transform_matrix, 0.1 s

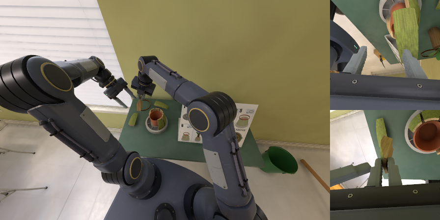R 402 312 280, -3 33 -94, 11 -94 -33, 9. L 353 356 280, 0 -57 -82, 99 -13 10, 63. Base. Camera 42 29 736, 57 21 -80, 35 -94 0
right matrix: 0.994 0.108 -0.029 0.402 0.111 -0.937 0.332 0.312 0.009 -0.333 -0.943 0.280; gripper: 0.009
left matrix: 0.166 0.986 0.005 0.353 0.808 -0.133 -0.574 0.356 -0.566 0.099 -0.819 0.280; gripper: 0.063
base: 0.000 0.000 0.000

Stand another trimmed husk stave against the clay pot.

right matrix: 0.988 0.151 -0.030 0.404 0.154 -0.962 0.227 0.319 0.005 -0.229 -0.973 0.237; gripper: 0.000
left matrix: 0.249 0.969 0.004 0.332 0.907 -0.232 -0.352 0.366 -0.340 0.091 -0.936 0.305
